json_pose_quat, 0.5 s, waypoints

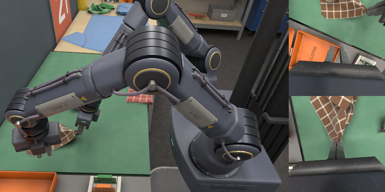R 521 4 799, 30 -1 -95, 0 -100 1, 2. L 583 173 876, 9 -21 -97, -94 -33 -1, 17. Base. Camera 330 602 1443, -5 -79 -61, -100 0 7
{"right": {"position": [0.521, 0.004, 0.799], "rotation": [0.003, 0.988, 0.000, 0.153], "gripper": 0.002}, "left": {"position": [0.583, 0.173, 0.876], "rotation": [0.060, 0.810, -0.575, 0.096], "gripper": 0.017}, "base": [0.000, 0.000, 0.000]}

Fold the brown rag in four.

{"right": {"gripper": 0.000}, "left": {"position": [0.619, 0.135, 0.867], "rotation": [0.042, 0.888, -0.444, 0.110], "gripper": 0.040}}
